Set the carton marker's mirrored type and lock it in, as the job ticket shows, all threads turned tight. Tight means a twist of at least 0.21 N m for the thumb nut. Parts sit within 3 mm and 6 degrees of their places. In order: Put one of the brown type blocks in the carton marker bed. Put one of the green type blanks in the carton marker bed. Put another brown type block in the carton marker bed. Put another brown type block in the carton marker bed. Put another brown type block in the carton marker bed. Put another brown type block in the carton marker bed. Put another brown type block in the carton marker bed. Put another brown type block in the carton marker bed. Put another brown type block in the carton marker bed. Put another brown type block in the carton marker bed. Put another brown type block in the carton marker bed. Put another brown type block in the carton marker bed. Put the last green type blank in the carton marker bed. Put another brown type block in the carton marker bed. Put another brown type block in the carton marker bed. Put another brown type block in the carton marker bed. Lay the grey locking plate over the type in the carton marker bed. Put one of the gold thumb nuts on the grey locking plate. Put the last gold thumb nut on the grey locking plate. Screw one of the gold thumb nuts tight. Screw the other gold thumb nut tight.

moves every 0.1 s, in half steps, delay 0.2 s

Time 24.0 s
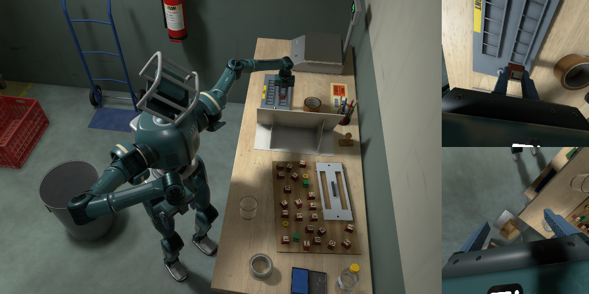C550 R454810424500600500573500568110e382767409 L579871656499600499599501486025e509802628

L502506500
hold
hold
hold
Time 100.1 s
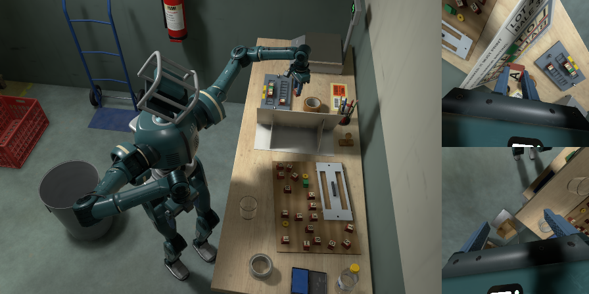C550 R460810427499600500569500573110e387767407 L583811600500600500462500593025e517779623

hold
hold
hold
hold
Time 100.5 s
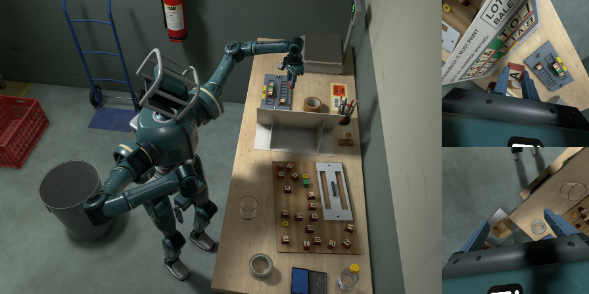C550 R464810431499600500565500576110e395767408 L579811610500600500457500591025e510779632

hold
hold
hold
L496512509500494500500e489488502
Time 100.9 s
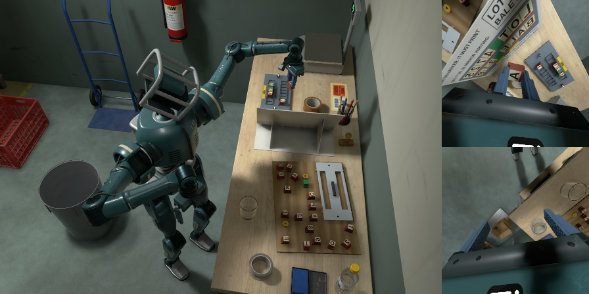C550 R464810431499600500565500576110e394767408 L579811610500600500458500591025e511779632

L493526523500488500500e475478505
L488546542500480500500e464480509
L483560556500474500500
L481570566500468500500
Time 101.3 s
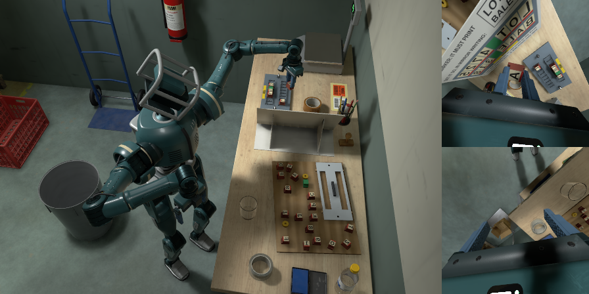C550 R464810431499600500565500576110e395767408 L578815613500600500452500588025e508777632

L480576570500466500500
L480578571500466500500
L478578571500466500500
L478578571500464500500
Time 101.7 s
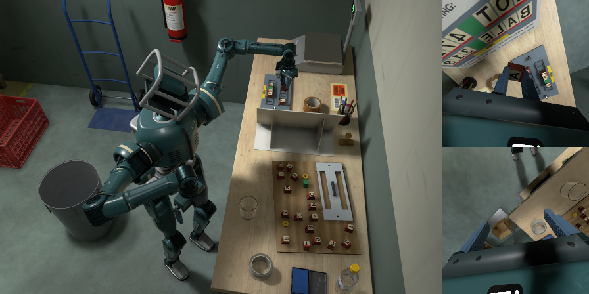C550 R464810431499600500565500576110e395767408 L574830627500600500434500575025e500776635

L480578571500464500500
L480578573502464500500
L480576571502466500500
L480576571500466500500
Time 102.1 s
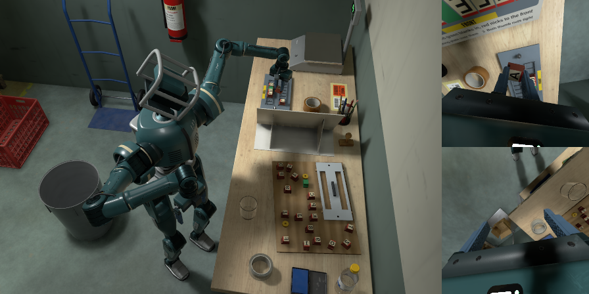C550 R464810431500600500565500576110e395767408 L570845640500600499418500558025e496778637

L480576571500466498500
L480574570500466498500
L482568562500468500500
L487550548502476500500
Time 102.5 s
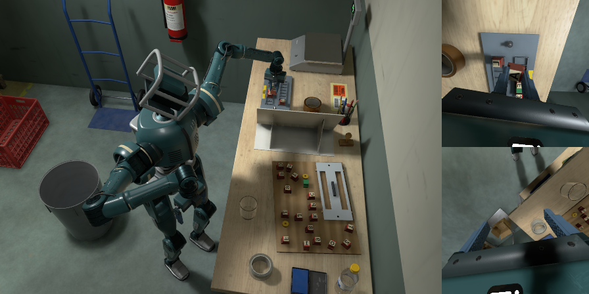C550 R464810431499600500565500576110e395767408 L565863657500600500406501533025e496782638

L492534533502484500500
L495518517
L497510504
L500504500
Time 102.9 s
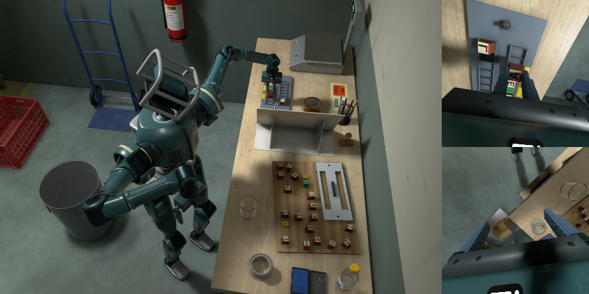C550 R464810431499600500565500576110e395767408 L562873666500600500401500517025e499787638

hold
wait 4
L500500498
hold
hold
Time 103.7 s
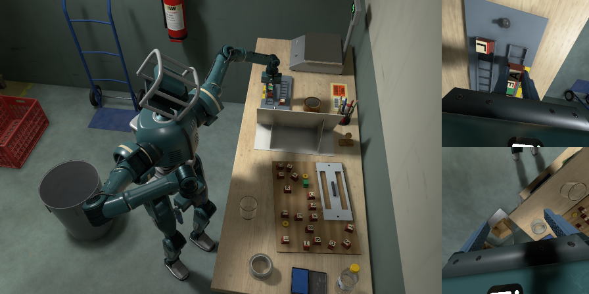C550 R464810431499600500565500576110e395767408 L562874666500600500402500517025e500788638

hold
L500514500
L500530502
L500540500
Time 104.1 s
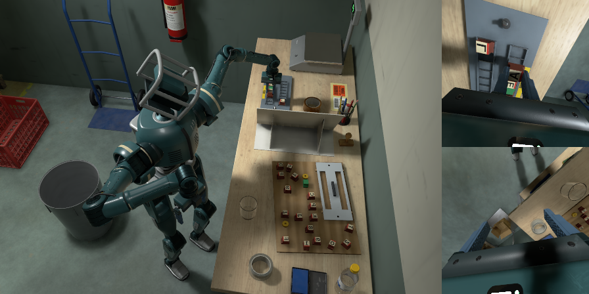C550 R464810431499600500565500576110e395767408 L562874666500600500402500517025e500788638

L500540500
L500534500
L500524502
L500514500
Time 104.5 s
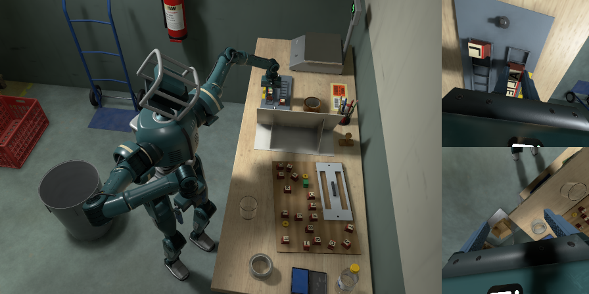C550 R464810431499600500565500576110e395767408 L562882666500600500402500517025e502791638

hold
hold
hold
L500502500500500500511
hold
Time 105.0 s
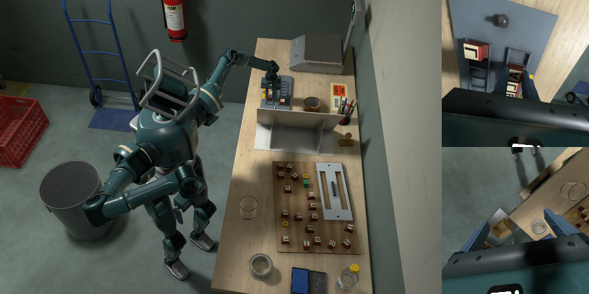C550 R464810431499600500565500576110e395767408 L562884666500600500402500517025e503792638

hold
hold
L498490500
L498476500
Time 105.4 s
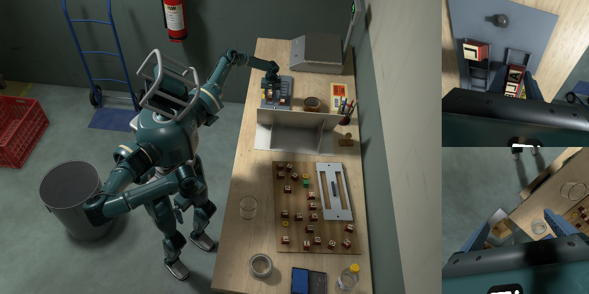C550 R464810431499600500565500576110e395767408 L562884666500600500402500517036e503792638

L500452498
L503428494
L509412485500504500500
L521410465500510500500
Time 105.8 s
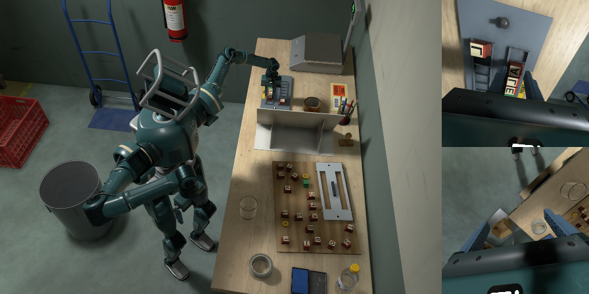C550 R464810431499600500565500576110e395767408 L562877666500600500402500517036e501790638

L532414449500516502500
L536418442498518502500
L539420438498520500500
L539422438500520500500
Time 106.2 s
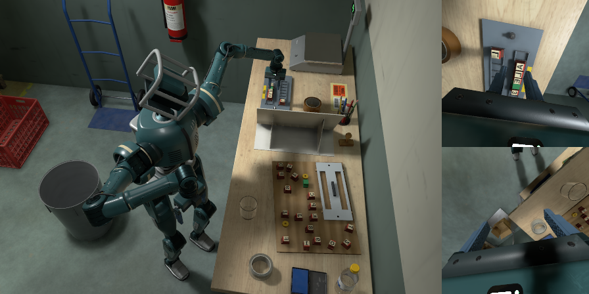C550 R464810431499600500565500576110e395767408 L567859658500600500403500525036e498783638

L539422438500520500500
L539424438500518500500
L539422436500518500500
L539422438500518500500
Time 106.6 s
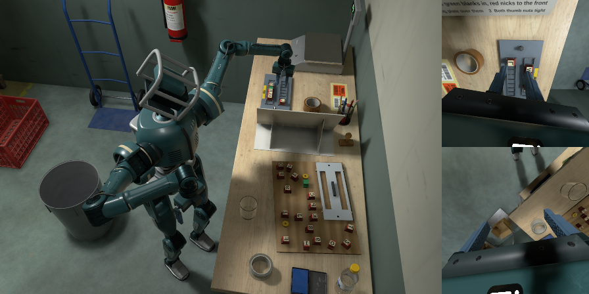C550 R464810431499600500565500576110e395767408 L575842646500600500408500539036e501779636

L536426442498518500500
L535428444498518500500
L530440453500516500500
L523456464500512500500
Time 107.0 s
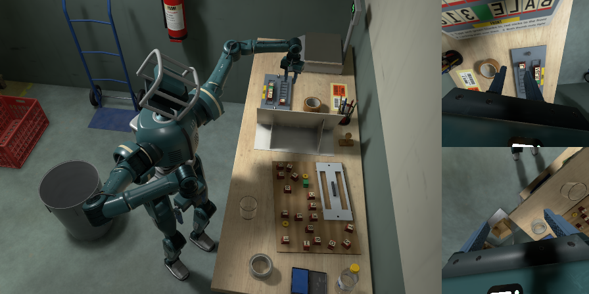C550 R464810431499600500565500576110e395767408 L583826633500600500414500550036e507777633

L514476480
L505490493
L500498498
hold
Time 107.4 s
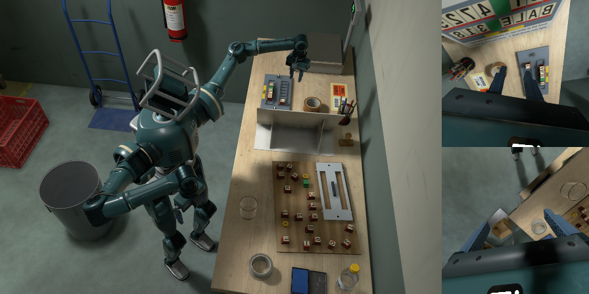C550 R464810431499600500565500576110e395767408 L587818626500600500417500556036e513778630

hold
B501499497
B503498488
B506496475
B509494461
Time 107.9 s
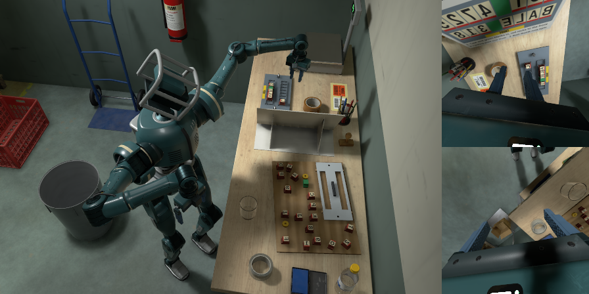C550 R464810431499600500565500576110e394767408 L587818626500600500417500556036e514778630

B512492450
B515491440
B516489432
B517488425
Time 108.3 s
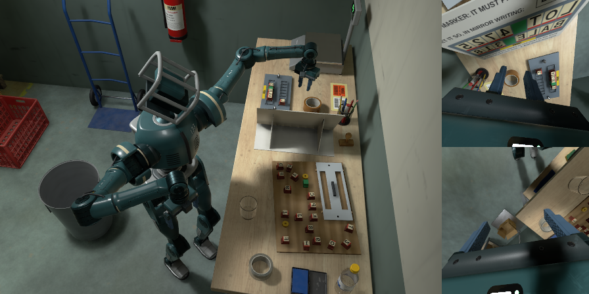C550 R455810424499600500573500569110e383767408 L597818605500600500424500565036e525778617

B518487423
B519487420
B519487422
B517488426
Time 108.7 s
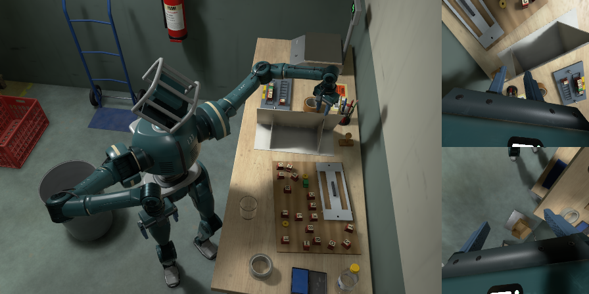C550 R434810413500600501585500552110e361767412 L611818561500600500439500579036e543778587

B516489432
B514490440
B511492452
B508494463
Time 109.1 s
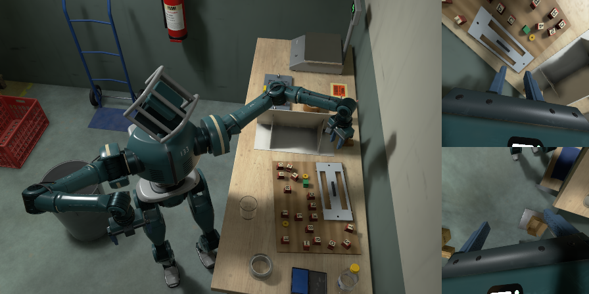C550 R411810406500600501595500532110e339767422 L616818511500600500458500591036e555778552

B506497476
hold
hold
hold
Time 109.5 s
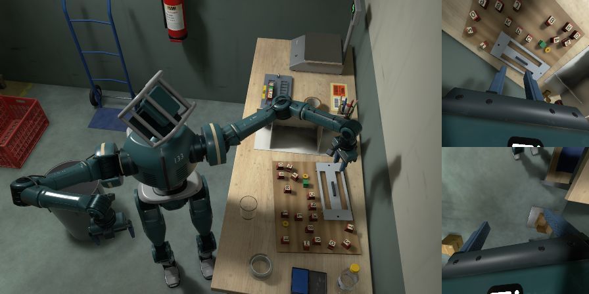C550 R398810404500600501598500521110e328767428 L613817486500600500468500595036e557778533

hold
hold
hold
hold
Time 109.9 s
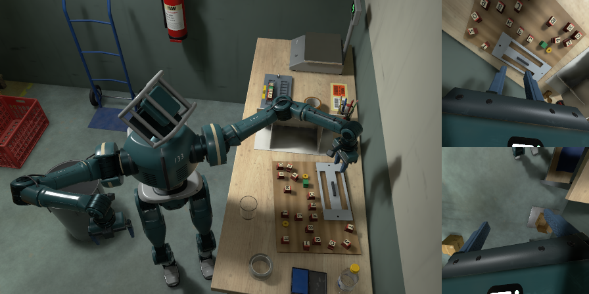C550 R398810405500600501598500521110e328767428 L614818486500600500468500595036e558778533

hold
L499512489500506500503
L498526474500512500500
L496546455500520500500
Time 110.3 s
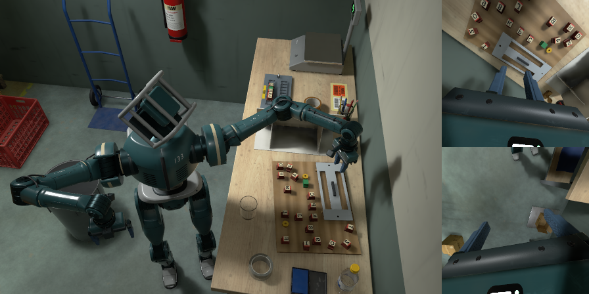C550 R398810404500600501598500521110e328767428 L614818485500600500469500595036e558778533

L496562442500526500500
L495574431500532500500
L495578427500534500500
L494578425500536500500
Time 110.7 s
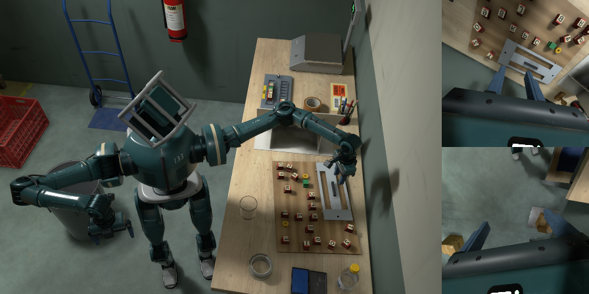C550 R398810404500600501598500521110e328767428 L613826477500600500481500598039e560782529

L494578425500536500500
L494578425500534500500
L494578425499534498500
L495578422499536498500
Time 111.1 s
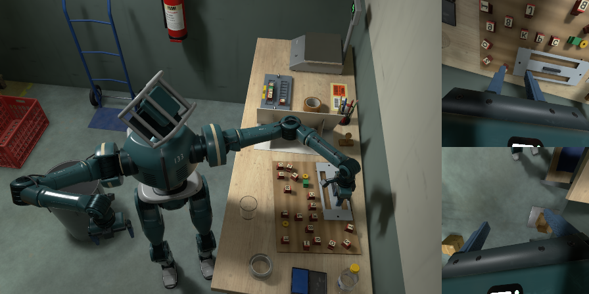C550 R398810404500600501598500521110e328767428 L612845460500600500510500600039e565793519

L495576422500536500500
L495574427500534500500
L494568434499530498500
L495552449499524498500
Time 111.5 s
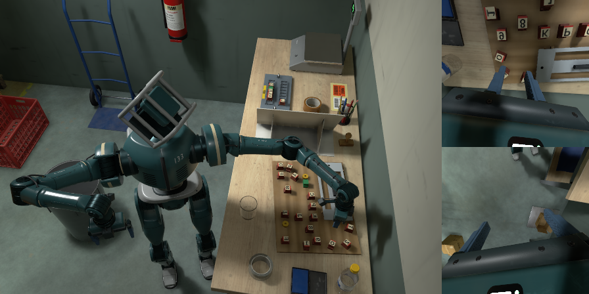C550 R398810404500600501598500521110e328767428 L611859446500600500532500595039e566809505

L497534466500516500500
L500520482500508500500
L502510495
hold
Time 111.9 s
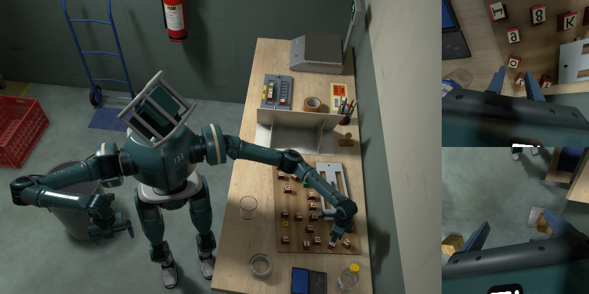C550 R398810404500600501598500521110e328767428 L610870435500600500548500588039e564818494

hold
hold
hold
L500518500
L498538501
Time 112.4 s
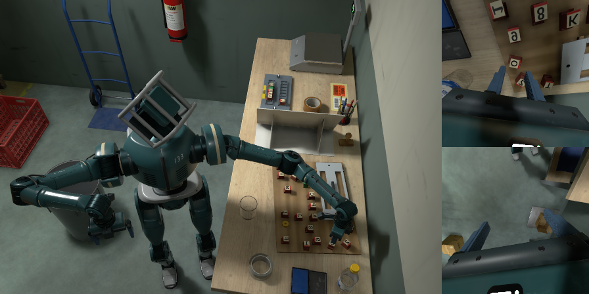C550 R398810404500600501598500521110e328767428 L610872434500600500549500587039e564818493

L497554499
L499558498
L499548498
L500534500
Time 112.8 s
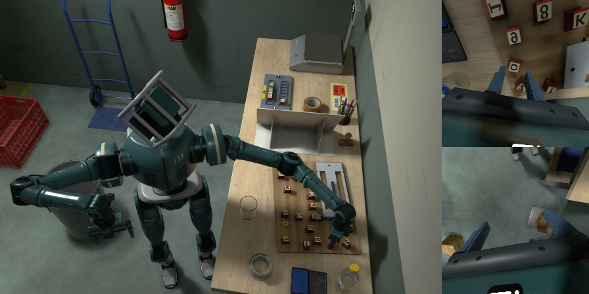C550 R398810404500600501598500521110e328767428 L610878434500600500549500587039e563820492

L500518500
hold
hold
L500498500500502500461
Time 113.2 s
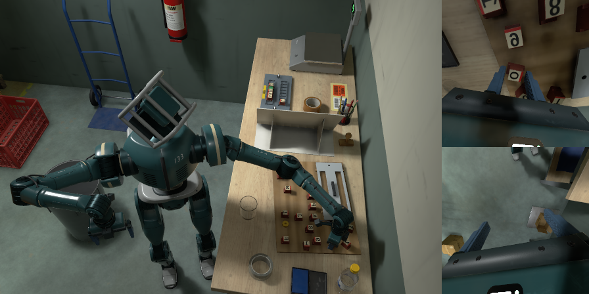C550 R398810404500600501598500521110e328767428 L610886434500600500549500587039e562823491

hold
L500500500500500500500
L500500500
hold
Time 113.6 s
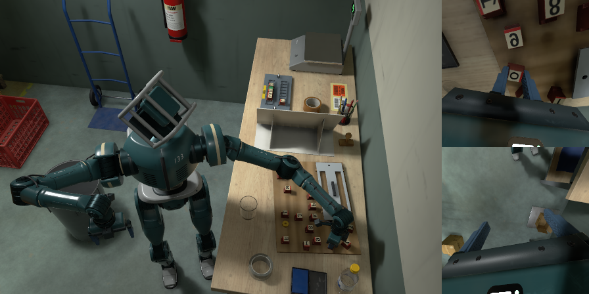C550 R398810404500600501598500521110e328767428 L610886434500600500550500587026e562823491

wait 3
L500484500
L500464500
L501438502
L500418509500498500500
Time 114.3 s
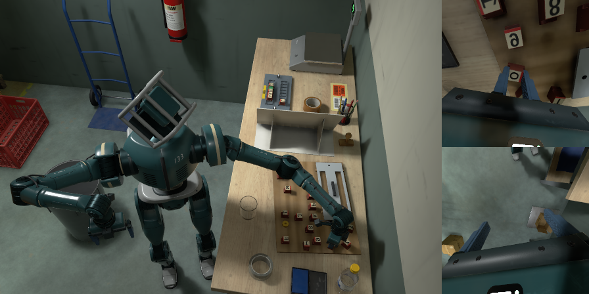C550 R398810404500600501598500521110e328767428 L610885434500600500550500587025e562823491

L502408526500492500500
L500408545500484500500
L501414560500480500500
L499420570501476502500
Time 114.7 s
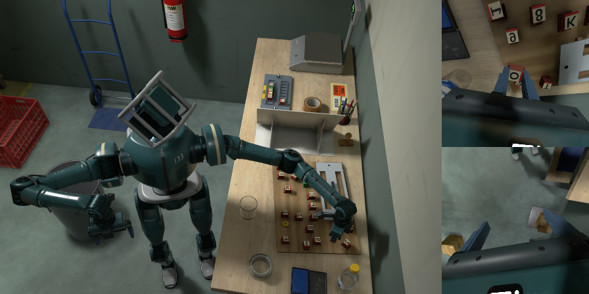C550 R398810404500600501598500521110e328767428 L610869436500600500547500588025e564817496

L501422573501476502500
L498422572501476502500
L498422572500476500500
L501422573500474500500e484420562
